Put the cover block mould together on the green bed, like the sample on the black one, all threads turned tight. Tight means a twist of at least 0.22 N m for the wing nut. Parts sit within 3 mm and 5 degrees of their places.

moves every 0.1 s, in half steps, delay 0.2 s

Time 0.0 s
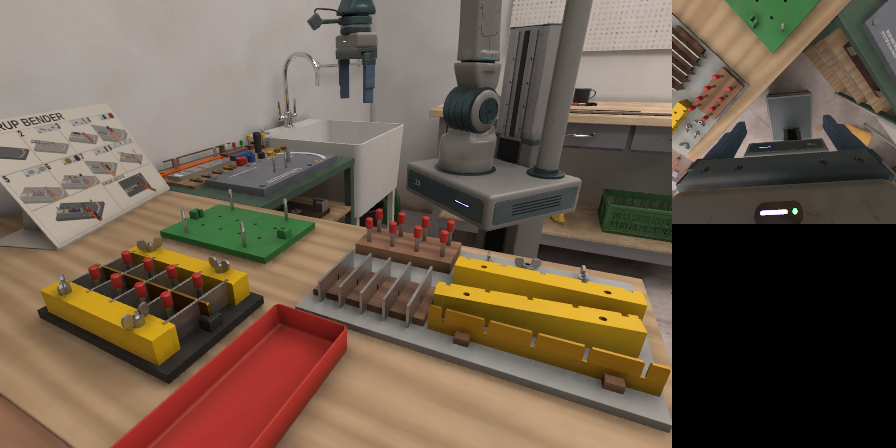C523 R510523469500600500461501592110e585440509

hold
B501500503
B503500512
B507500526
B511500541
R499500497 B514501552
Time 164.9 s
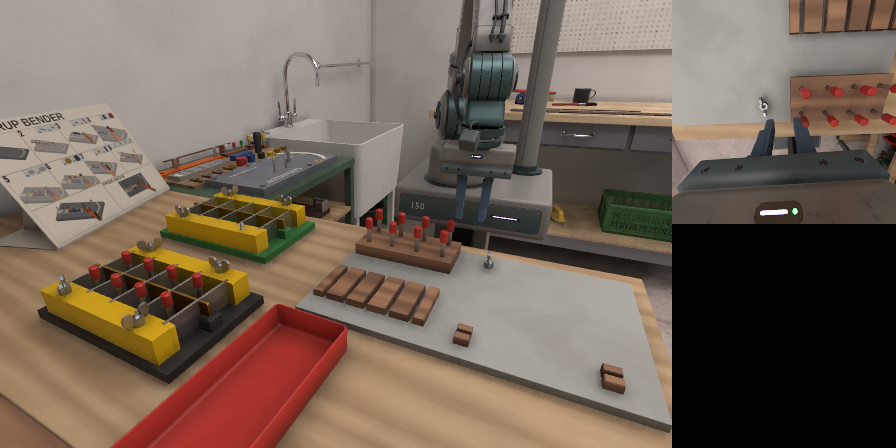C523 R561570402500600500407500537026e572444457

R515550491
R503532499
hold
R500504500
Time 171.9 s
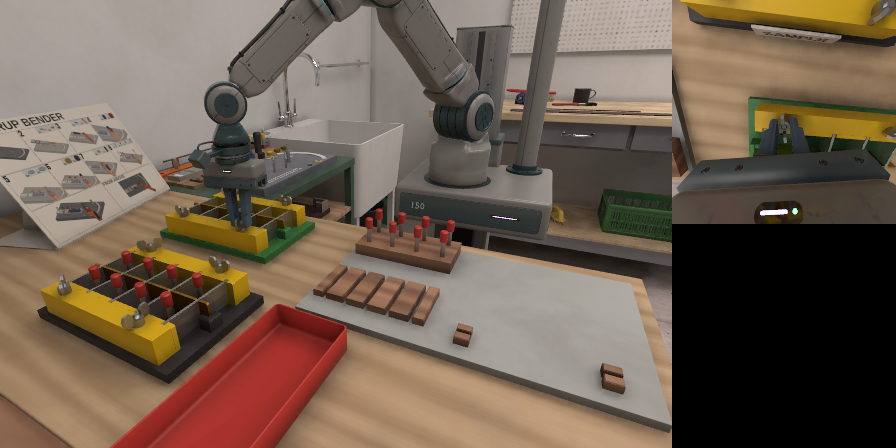C523 R451577421500600499405500532016e519468446

R503502499500612500500
R503502499500572500500
R503502499501530498500
hold
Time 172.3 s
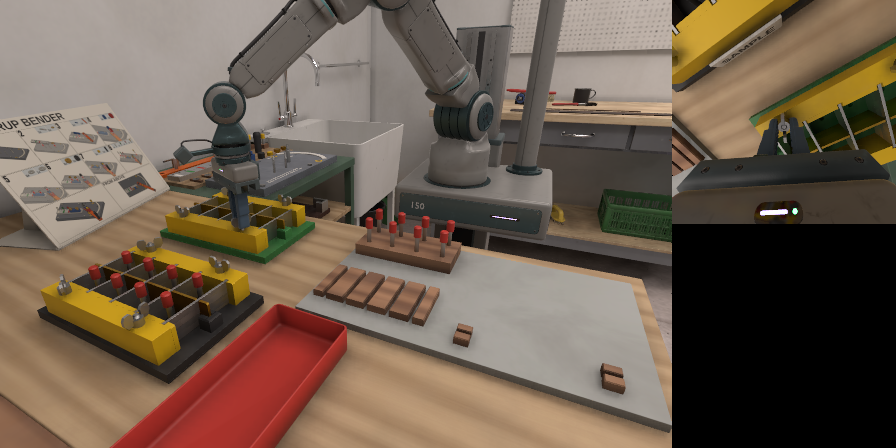C523 R451577422500600499453501588016e522470440

hold
R500500500500500500500
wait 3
R500500500500500500522
hold
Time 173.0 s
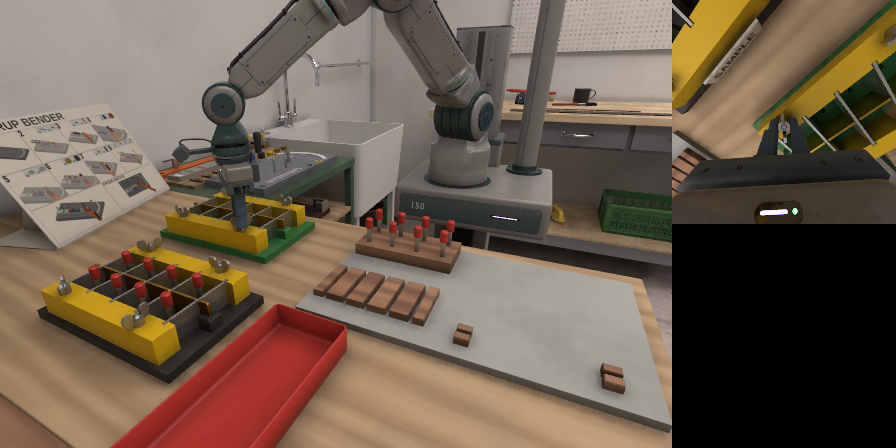C523 R451577422500600500458501591016e522470440

hold
hold
hold
R499492504
R497482508
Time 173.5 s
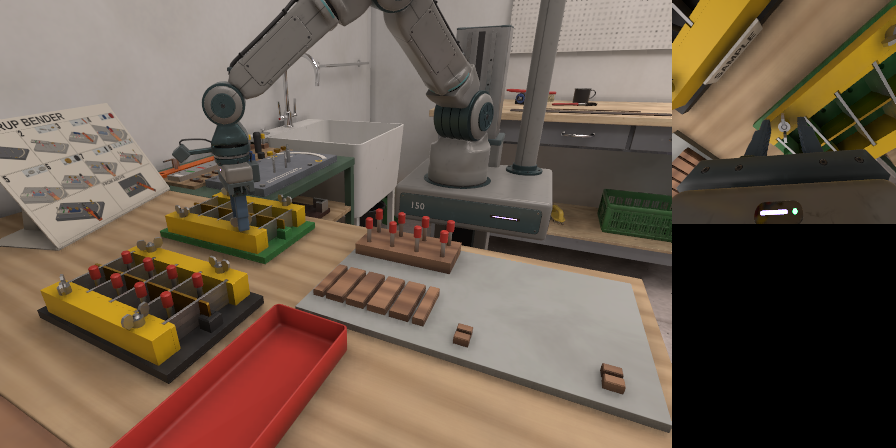C523 R451577421500600500458501591038e522470440

R480482506500494500500
R460492500500486500500
R454500508500480500500
R466502526500478500500
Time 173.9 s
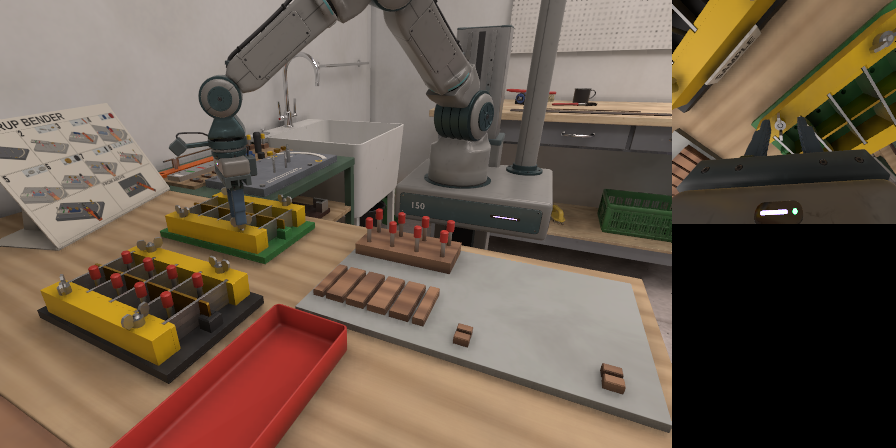C523 R447574422500600500454500589038e520471441

R494500539500478500500
R515500546500478500500
R536500536500478500500
R549498520501480498500
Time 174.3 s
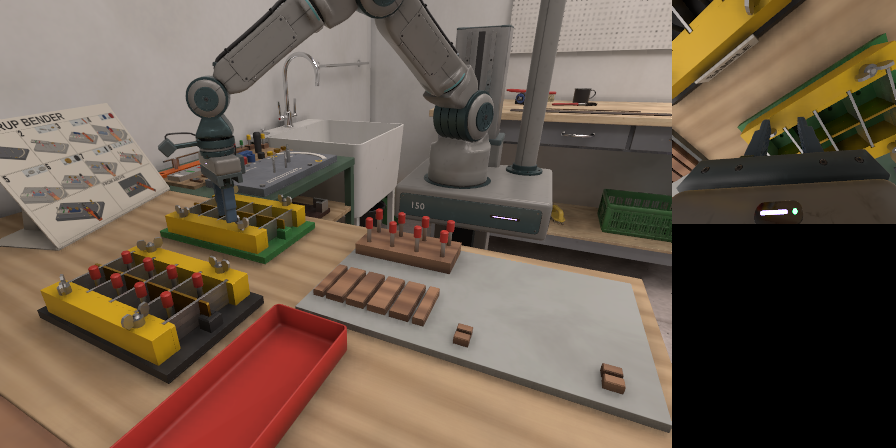C523 R444575428500600499441501581038e517471445

R544498491501480498500
R528500468500478500500
R505502453500478500500
R482500447500478500500
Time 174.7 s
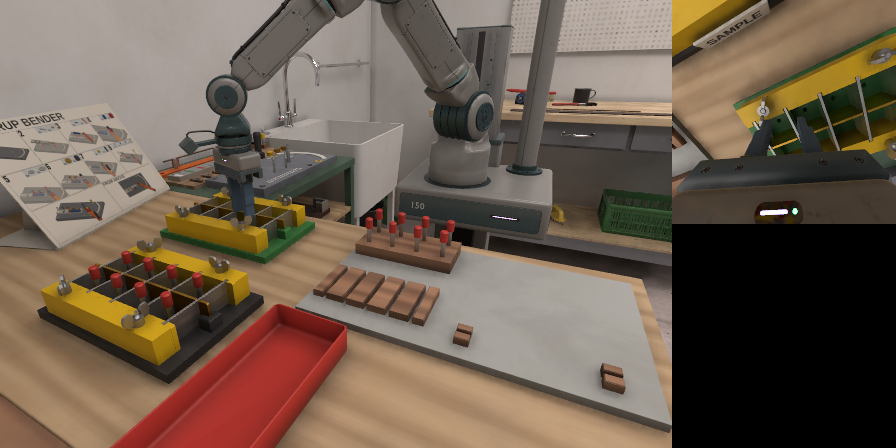C523 R451575428500600500430501572037e522466447

R462500456501478498500
R450500470500478500500
R453502498498480499500
R466500523498480499500
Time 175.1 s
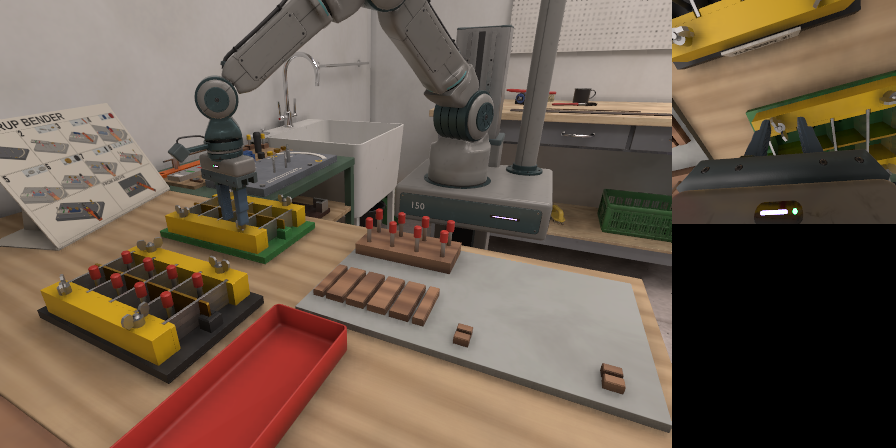C523 R445575420501600500420501560038e517472444

R486500543499480502500
R508500550501480503500
R529500543500480500500
R541498529501478498500
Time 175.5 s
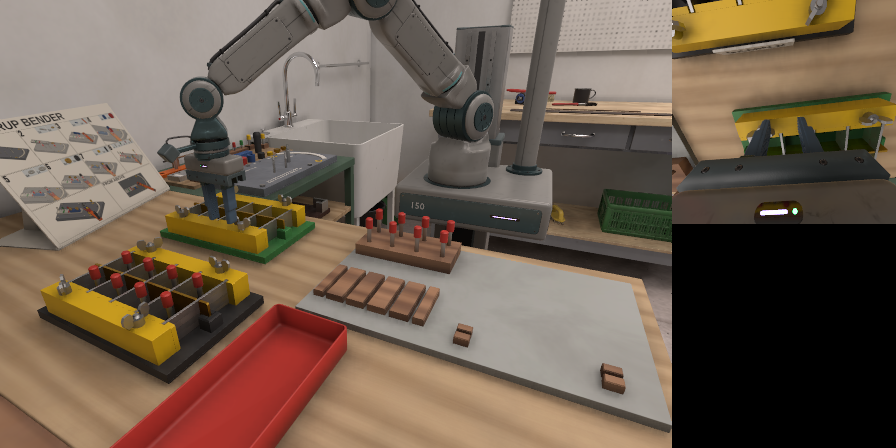C523 R442575425500600499412501547038e515471448

R540500500500478500500
R533500469500478500500
R515500448501478498500
R495500439501478498500
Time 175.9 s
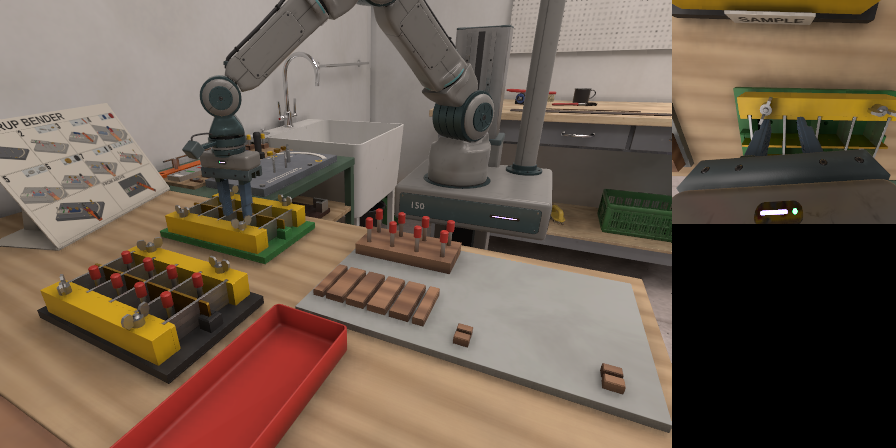C523 R449575427500600499406500534037e518467450

R476500446500480500500
R462500463500480500500
R457500496500480500500
R464502522500480500500
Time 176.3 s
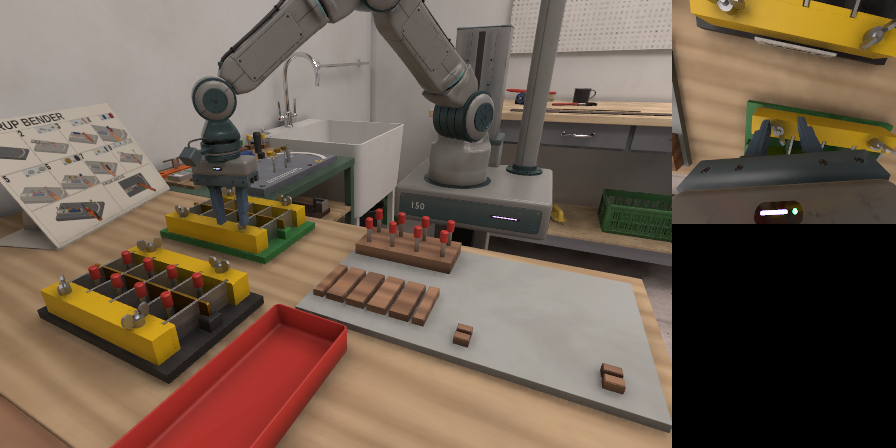C523 R446575417501600500402501519038e515472446

R480500542499478502500
R499500552499478502500
R520500546500480500500
R534500532500480500500
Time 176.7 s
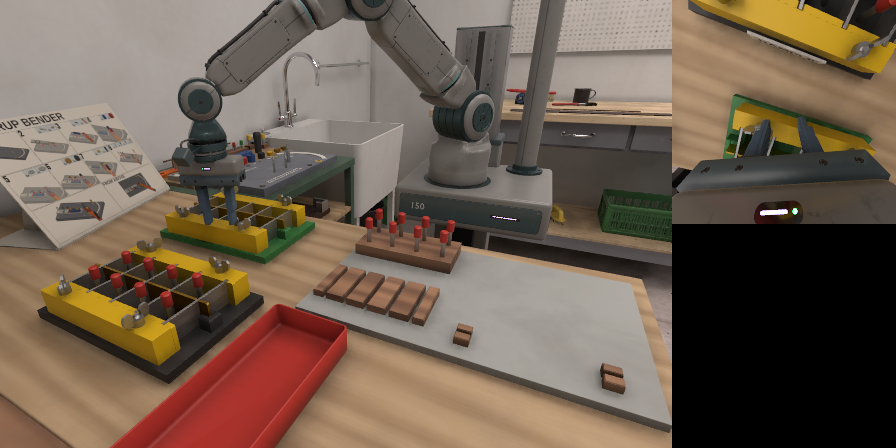C523 R442575424500600500400500502038e512472450

R539500499500478500500
R539500473501478498500
R527500448501478498500
R510500437501478498500e504512469
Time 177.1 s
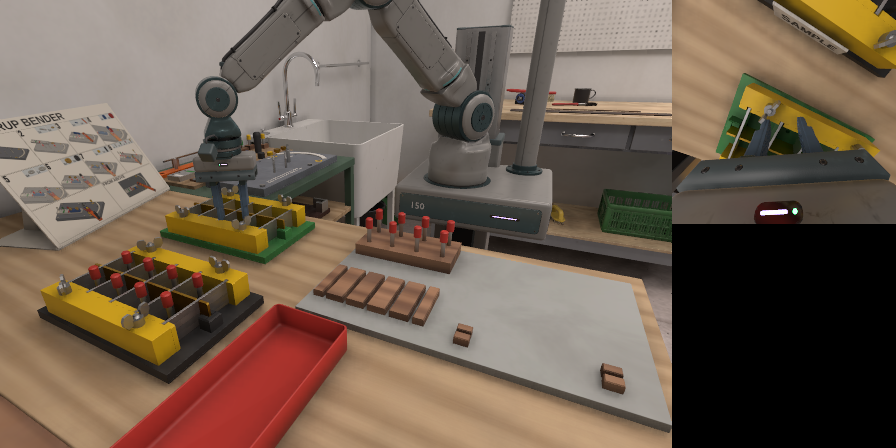C523 R447575425500600500401500490037e516468453

R489500445500478500500
R472500462500480500500
R461500494500480500500
R459500519500480500500
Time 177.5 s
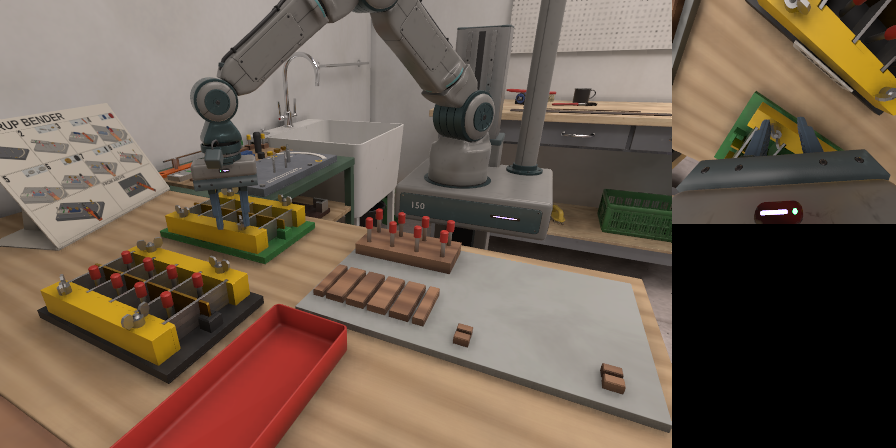C523 R447575415501600501403501474038e514472448

R469500540499480502500
R488500552499480502500
R510500547500478500500
R530500531500478500500
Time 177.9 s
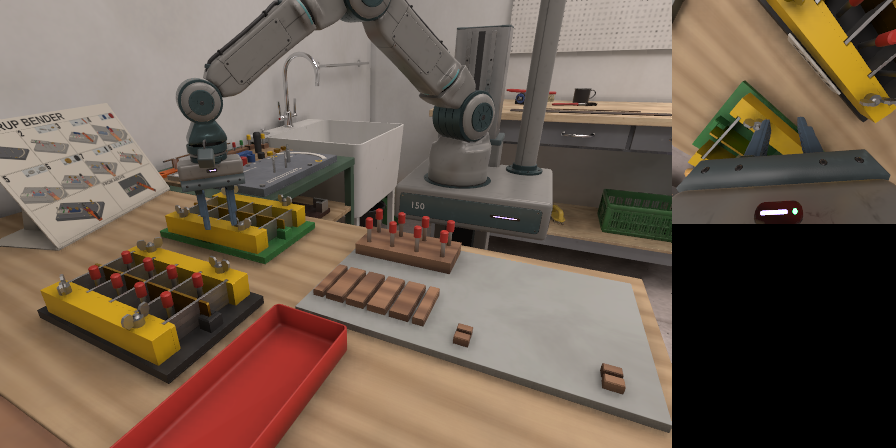C523 R441575420500600500408500461038e511473452

R542500501500478500500
R549500477500480500500
R540500454501478498500
R524500446501478498500
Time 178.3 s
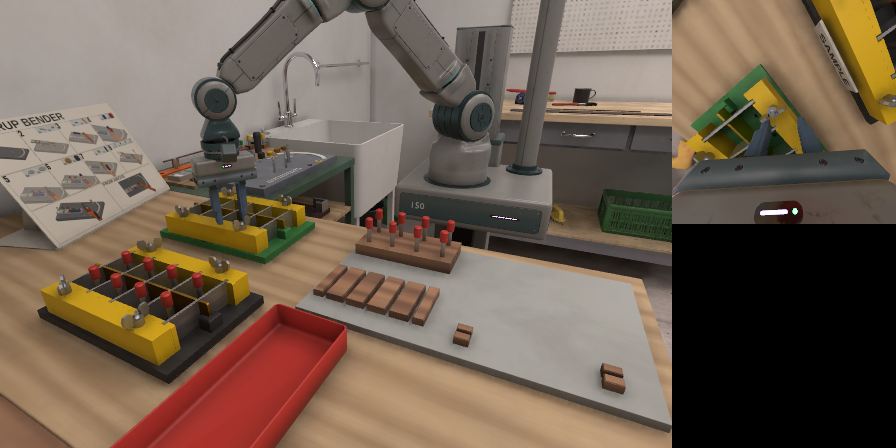C523 R449575422500600500416500446038e514468454

R510506478500486500500
R502516526500494500500
R501516542
R500512522
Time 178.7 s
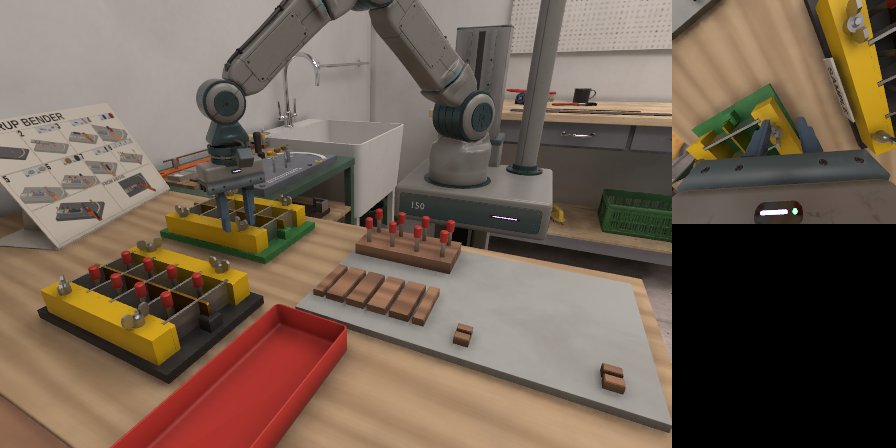C523 R451577419500600501421500439038e515468453

hold
hold
hold
R500500500500500500462
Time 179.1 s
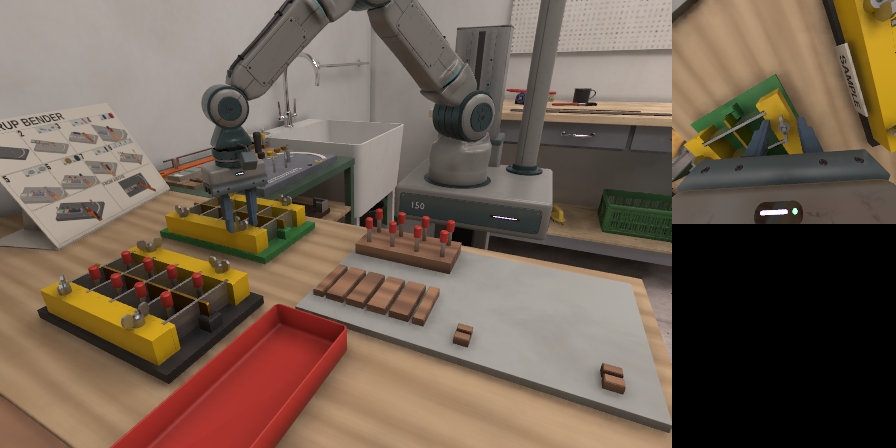C523 R451578421500600501421501439038e514468454

hold
hold
hold
R500500500500502500500
R500500500500530500500
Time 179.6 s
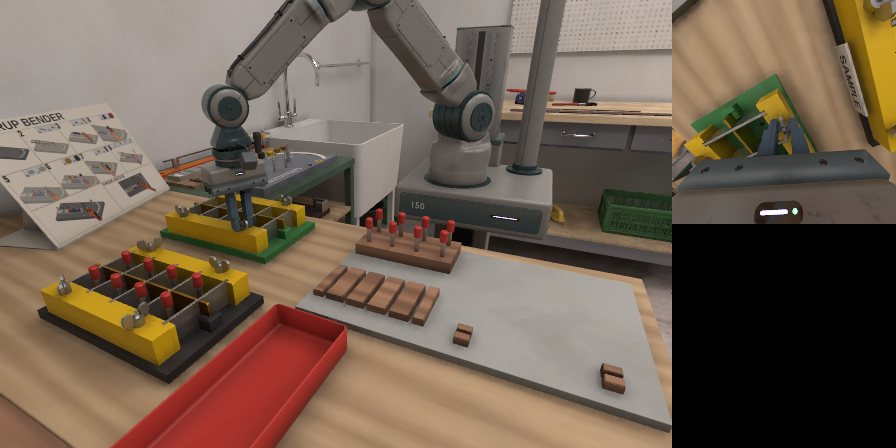C523 R451578421500600501421501439016e514468454

R500500500500564500500
R500500500500586500500
R502500501501590503500
R502500501501592503500
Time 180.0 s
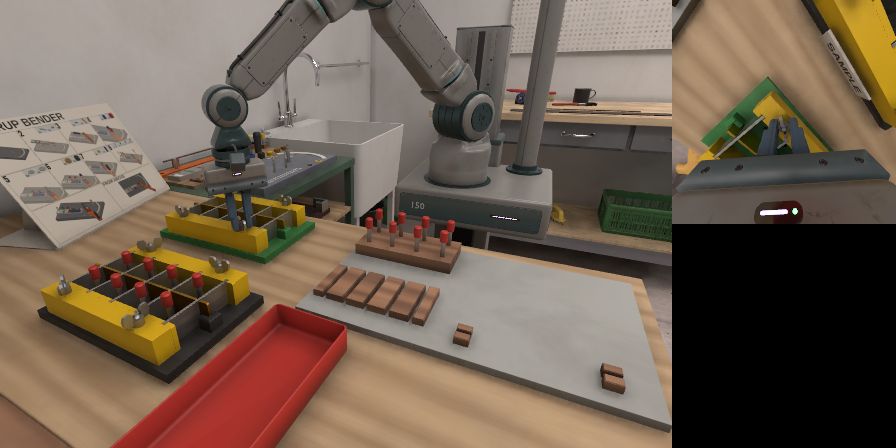C523 R451578421501600500404501471016e516469451

R502500501502592501500
R502500501500590500500
R502500501500590500500
R503500502500592500500
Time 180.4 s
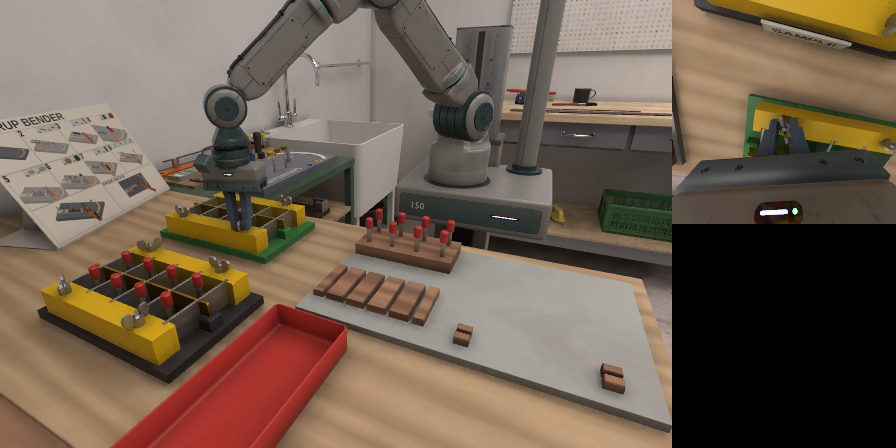C523 R451578421500600500406500535015e518469446

R503500499502592501500e518508466
R503500499502592501500
R501498498500590500500
R503498499500574500500
